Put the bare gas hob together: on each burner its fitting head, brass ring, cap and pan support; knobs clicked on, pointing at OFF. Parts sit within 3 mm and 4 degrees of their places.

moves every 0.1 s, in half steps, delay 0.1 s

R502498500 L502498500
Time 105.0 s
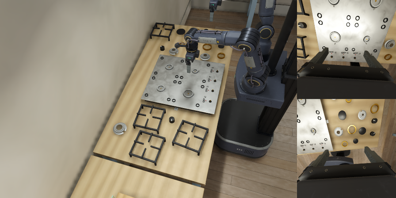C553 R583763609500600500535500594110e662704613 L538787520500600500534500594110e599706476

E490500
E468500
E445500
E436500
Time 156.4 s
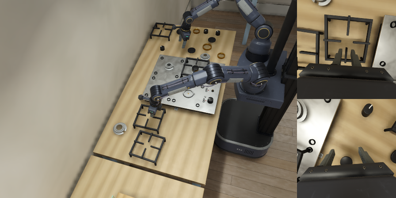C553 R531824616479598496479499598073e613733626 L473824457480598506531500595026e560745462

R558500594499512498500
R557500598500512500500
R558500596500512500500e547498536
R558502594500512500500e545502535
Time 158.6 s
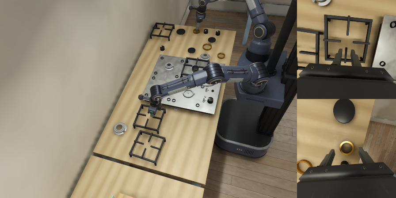C553 R565832675479598501506500600073e640734646 L473824457480598506531500595026e560745462

R500562500
R502558499
R502534499
R502520499
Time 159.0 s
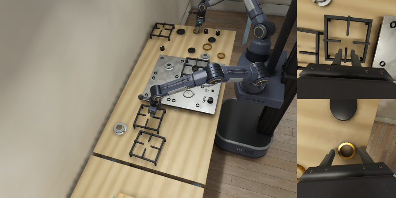C553 R565841675479598501506500600073e637738649 L473824457480598506531500595026e560745462

R502516499
hold
hold
R502498499500500500468
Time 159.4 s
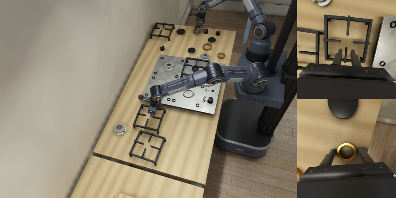C553 R565845675479598501506500600073e636740649 L473824457480598506531500595026e560745462

hold
hold
hold
hold
hold
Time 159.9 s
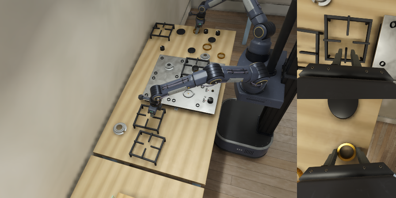C553 R565845675479598501506500600057e636740649 L473824457480598506531500595026e560745462

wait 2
R498470494
R493442486
R481428466
R472432446
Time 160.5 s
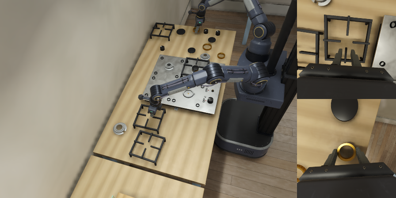C553 R564839673479598501506500600057e637737648 L473824457480598506531500595026e560745462

R462440431
R457454422
R451464413
R451474413e466492472
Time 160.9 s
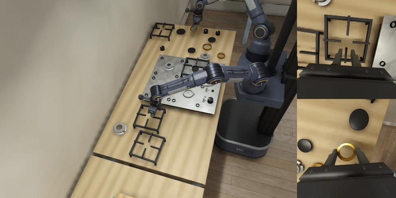C553 R556826659479598501506500600057e634730640 L473824457480598506531500595026e560745462

R451480412e463498473
R451484412
R450488410
R451492412
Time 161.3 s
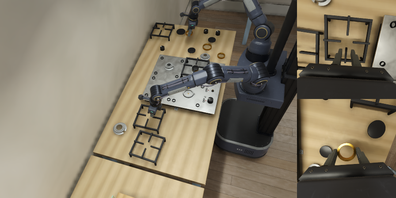C553 R546822642479598501506500600057e626728633 L473824457480598506531500595026e560745462

R450496410
R450496410
R450498410
R449498412
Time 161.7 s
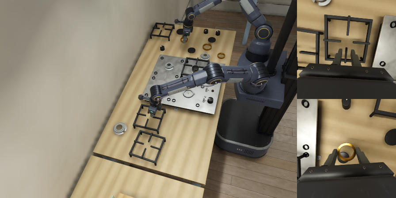C553 R534821620480598501506500600057e616729624 L473824457480598506531500595026e560745462

R449498412
R451500412
R450500410
R450500410
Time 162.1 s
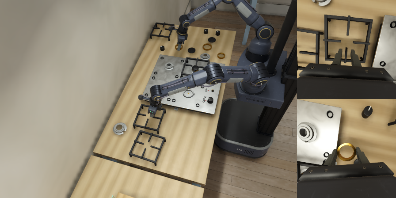C553 R522821601480598501506500600057e605733613 L473824457480598506531500595026e560745462

R451502412e450542444
R452504415e454546444
R455504418
R461504427
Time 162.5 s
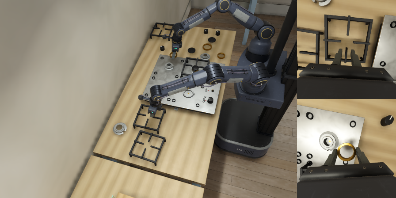C553 R510822581480598501506500600057e595741601 L473824457480598506531500595026e560745462

R468510441
R479512459
R490508478
hold
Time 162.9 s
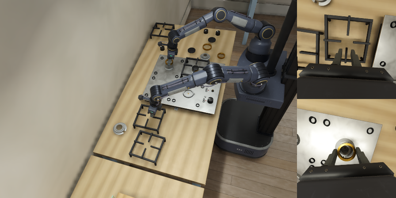C553 R503825568480598501506500600057e588749589 L473824457480598506531500595026e560745462

hold
R503496503
hold
hold
R503496503
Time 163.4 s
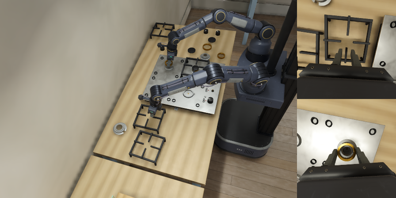C553 R502825567479598501506500600057e588750589 L473824457480598506531500595026e560745462

hold
hold
hold
R505508502
R505516502
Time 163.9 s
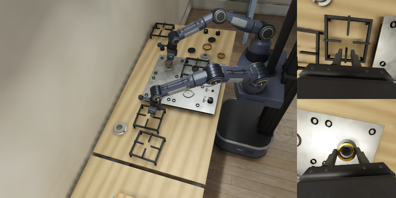C553 R502825567479598501506500600057e588750589 L473824457480598506531500595026e560745462

R504516501
R503512501
R503510501
R503508501500500500517
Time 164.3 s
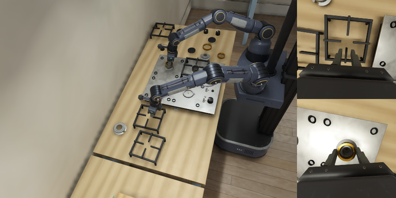C553 R503828567479598501506500600057e588751589 L473824457480598506531500595026e560745462

hold
hold
hold
hold
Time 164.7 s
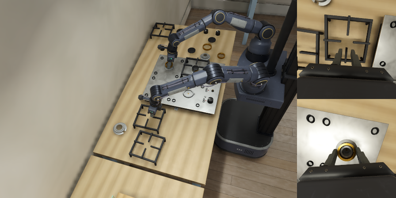C553 R503830567480598501506500600057e587752589 L473824457480598506531500595026e560745462

hold
hold
hold
R508476505
R516454515500500500503
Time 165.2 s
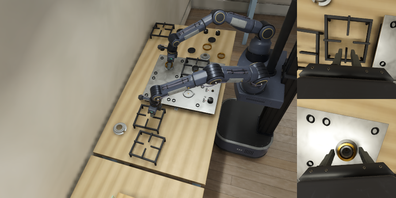C553 R503829567480598501506500600074e587752589 L473824457480598506531500595026e560745462

R537458538
R558480560
R569490573
R572494576
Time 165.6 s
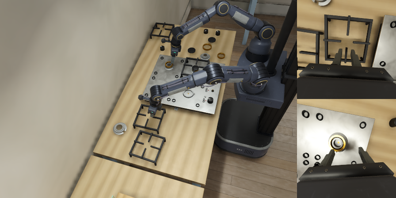C553 R511823577479598502506500600074e593741596 L473824457480598506531500595026e560745462

R574496575e551456564
R574498573e552464562
R574500575
R572502576
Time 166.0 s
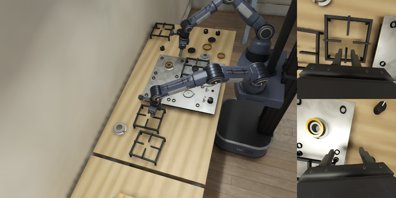C553 R527822593479598501506500600077e605730610 L473824457480598506531500595026e560745462

R572506574
R568510571
R564518564
R557526558
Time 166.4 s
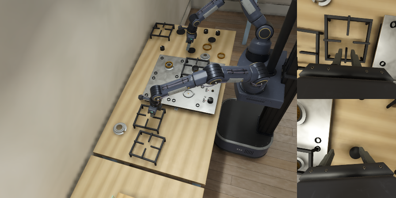C553 R542824609479598501506500600077e617724620 L473824457480598507531500595026e560745462

R540534541
R523536523
R512524510
hold
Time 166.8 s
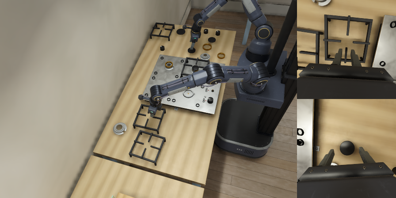C553 R549832616480598501506500600077e622724624 L473824457480598506531500595026e560745462

hold
hold
R500498500
R500504500
R500530500
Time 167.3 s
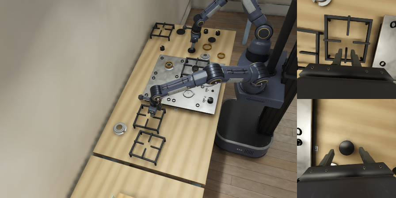C553 R549832616480598501506500600077e621724625 L473824457480598506531500595026e560745462

R500556500
R503554501
R503536501
R503522501
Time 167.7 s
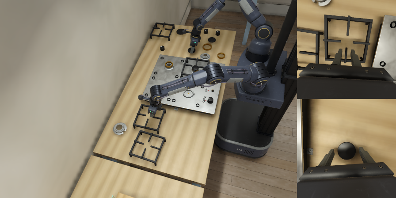C553 R549842616480598501506500600077e617728625 L473824457480598506531500595026e560745462

R502516499
hold
hold
R503498501501500502468
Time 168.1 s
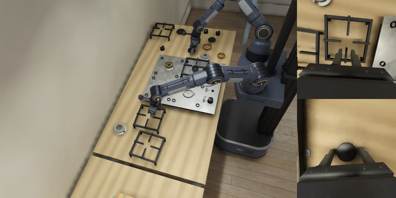C553 R549845616480598501506500600077e615730625 L473824457480598506531500595026e560745462

hold
hold
hold
hold
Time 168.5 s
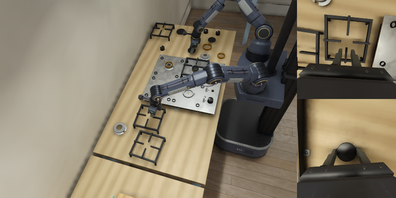C553 R549845616479598502506500600061e615730624 L473824457480598506531500595026e560745462

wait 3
R499470498
R495438493
R484418480
R471414468
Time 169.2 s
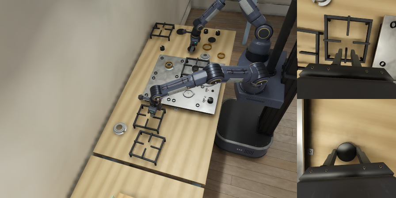C553 R548840616479598502506500600060e617727624 L473824457480598506531500595026e560745462

R454424451e492492479
R441438436
R433460427
R430474424
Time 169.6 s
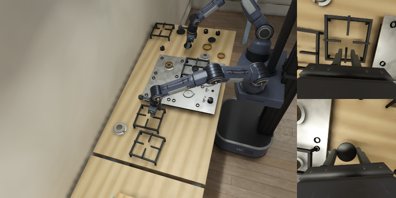C553 R540824607479598502506500600060e617724619 L473824457480598506531500595026e560745462

R427486422
R428494424
R427500422
R429502422
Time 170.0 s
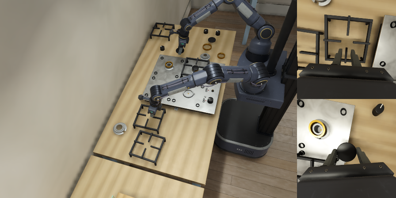C553 R522819589480598502506499600060e604731608 L473824457480598506531500595026e560745462

R433504428
R437506433
R452512449
R465514464
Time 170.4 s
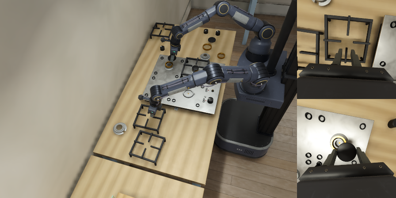C553 R509820574480598502506500600060e592743594 L473824457480598506531500595026e560745462

R483508483
hold
hold
hold
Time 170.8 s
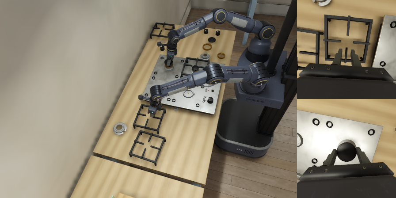C553 R502823567479598502506500600060e588749588 L473824457480598506531500595026e560745462

R505508502 L503518501
R505516502 L503536503501500502500
R504518501 L503540503
R504512501 L503532501
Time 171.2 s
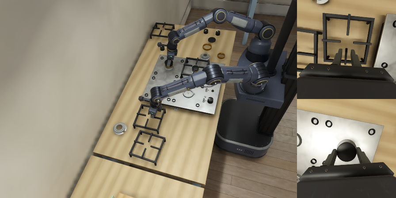C553 R502824567479598502506500600060e588749589 L473827457480598507531500595026e560746461

R503508501 L503524501
R503506501 L505518502
hold
L503500501
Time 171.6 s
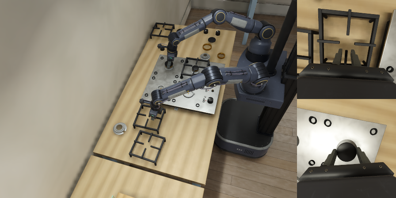C553 R502828567479598502506500600060e588751588 L473834457480598507531500595026e559749461

hold
R503498501501502502517 L503496501500500500474
hold
hold
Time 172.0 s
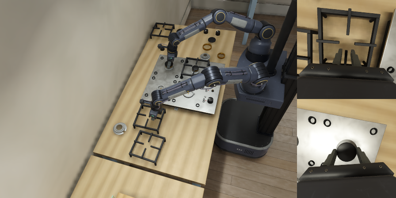C553 R502828567478598502507499600060e588750588 L473834457480598507531500595026e559749461

hold
hold
L503498501
hold
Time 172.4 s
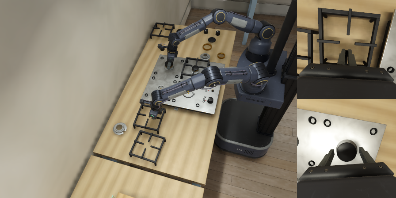C553 R502828567478598502507499600077e588750588 L473834457480598507531500595008e559749461

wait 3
R503474508 L504470505
R501454519498498501475 L507440512
R496458548498496507500 L510414533
R492478577500494511500 L520410554
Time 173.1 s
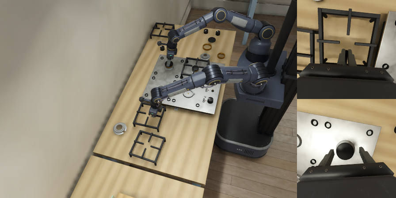C553 R502822570478597501506500600077e589748589 L474828459481598507531500595008e560746462

R488490596501490515500 L528430577
R484494595501488519500e516498568 L532456588
R484496595501488519500 L535478596
R485496599499490520500 L537484601
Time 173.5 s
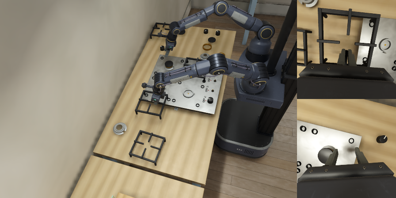C553 R498820590466594500499500600052e593745602 L480816476481598506531500595008e565734468

R485496599499490520500 L538490603
R484500597499488520500 L537492601
R486508595499488520500 L537494601
R487514592499488520500 L537494601
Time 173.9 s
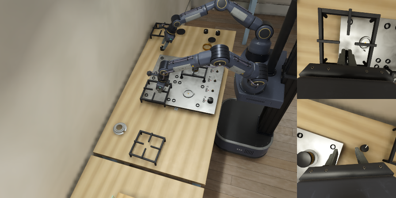C553 R494820611453588495490500599052e597747616 L487816497480598506531500595008e569727476

R488524579498490518500 L536492600
R490532567497492516500 L536492600501502504500
R493538545497492514500 L538494603
R496536525497494510500 L537494601e499500545
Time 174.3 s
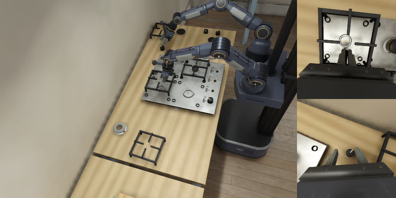C553 R491825626444583491483500599052e600755628 L494816517480598506531500595008e571723485

R500524506 L534494600
R502506499501500502500 L536496600
R504498499501500502500 L538496597503502501500
L536498598
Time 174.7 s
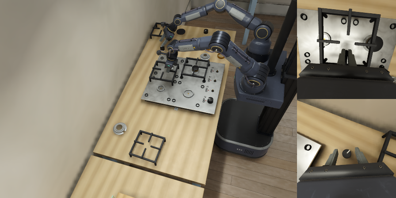C553 R491831629441580488481500598052e601760632 L502816541480598506531500595008e572723496

L534500592
L530502583
L524506566
L517508547
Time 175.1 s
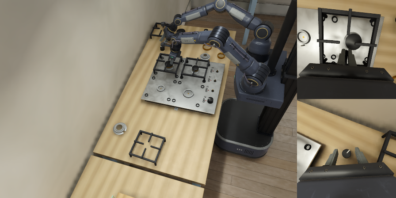C553 R491831629441580488481500598052e601760632 L509818561480598507532500595008e573725507

L511504524
hold
hold
hold
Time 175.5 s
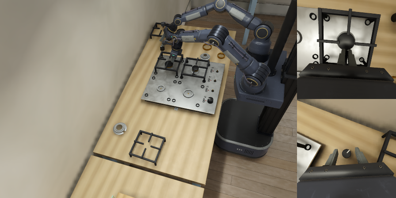C553 R491831629441580488481500598052e601760632 L511819565480598507532500595008e573727512

hold
hold
R503498497 L501492497
R502498495 L499492496
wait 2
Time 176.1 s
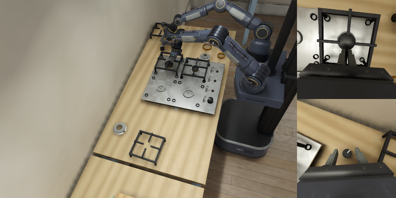C553 R491831628441580488481500598052e601760632 L510819565480598507532500595008e573726512

hold
R502518499 L502504499499500504500
R499540498 L503514497
R499550498 L503516497
R501542497 L501508497
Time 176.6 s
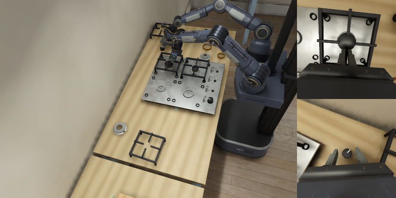C553 R491835628441580488481500598052e600763632 L510822565479598507532500595008e573727513

R504532499 L502504499
R504518499 L502500499
R502506499
L501496497
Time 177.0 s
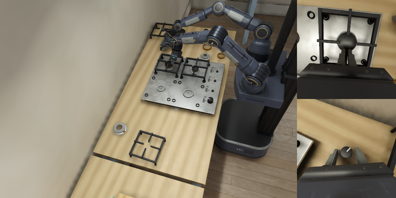C553 R491843628441580488481500598052e599767632 L510824565479598507532500595008e572728513

R501498497
R501498497500500500468 L500500500500500500518
hold
hold
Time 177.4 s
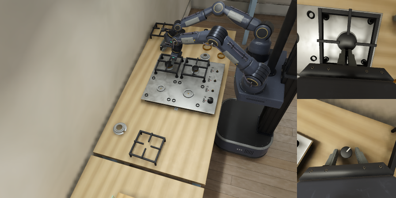C553 R490843629441580488481500598052e598767632 L510824565480598507532500595008e572728513

L503500497
hold
hold
hold
